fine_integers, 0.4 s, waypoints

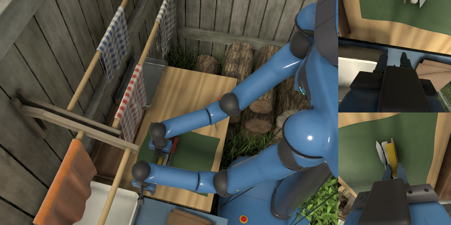R 556 113 55, 0 0 -100, 100 -1 0, 17. L 565 301 77, 0 0 -100, -100 0 0, 37. Base. Camera 289 687 1423, 19 -50 -85, -96 -28 -5
55599,11321,5469,-22329,-22035,29,1680,56456,30103,7668,22161,-22245,3,3680,0,0,0

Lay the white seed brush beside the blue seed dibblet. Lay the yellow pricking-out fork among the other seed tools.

55590,11845,3436,-22275,-22175,-65,0,56462,30111,7659,22159,-22244,4,3680,2,7,1
